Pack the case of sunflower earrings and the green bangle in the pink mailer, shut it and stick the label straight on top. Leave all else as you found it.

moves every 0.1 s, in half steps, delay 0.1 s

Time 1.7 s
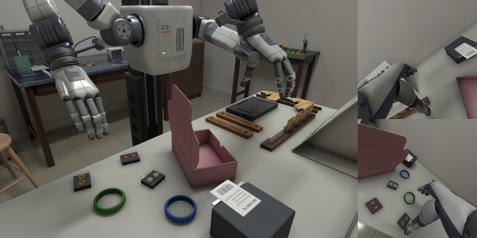C526 R446561376500600500567500426096t515488623i521606624m504606625r487607622l472604602e395458443 L555546398500600500433500574096t515512623i521394624m504394625r487393622l472396602e570535484

hold
Lm500502500
Li498500500m500519499r500511501l500502501
Li496500500m500544485r500542494l502524507
Li495500500m502556462r502564467l506554496
Lm502543456r503553448l507562468
Li498500500m502519468r502525453l504539454
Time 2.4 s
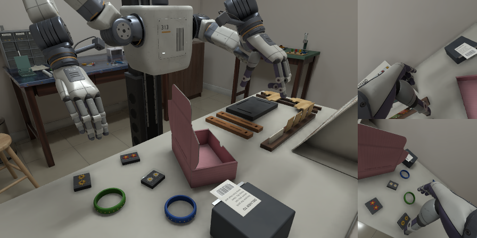C526 R446561376500600500567500426096t515488623i521606624m504606625r487607622l472604602e395458443 L555546398500600500433500574076t515512623i517395624m505447601r488448604l476435606e570535484

Lm501505486r501504475l501512464
Lm500501494l500500483
Lm500500495r500499497
Ll501500497
Ri501500500r500489501l500498501 Lr500500499
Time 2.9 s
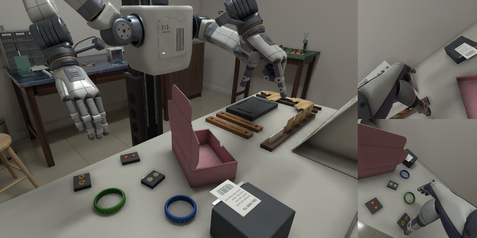C526 R446561376500600500567500426096t515488623i521606624m504606625r487607622l472604602e395458443 L555546398500600500433500574072t515512623i516395624m506457575r490460567l478461561e570535484

Ri502500500m501500500r500458494l502476507
Rm502500500r502436467l506446496
Rm502500500r503448447l507438468
Ri501500500r502475455l504461454
Rr501496478l501488464
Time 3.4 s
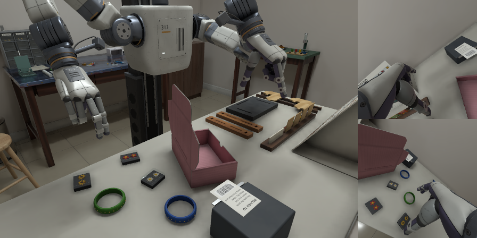C526 R446561376500600500567500426096t515488623i523606624m506606625r490540581l478542588e395458443 L555546398500600500433500574072t515512623i516395624m506456574r490460566l479461560e570535484

Rl500500483
Rr500500495l501500494
R500496500 L500496500
R500486500r500500498e500486500 L500486500e500486500
R500472500r500501499e500470500 L500472500e500472500
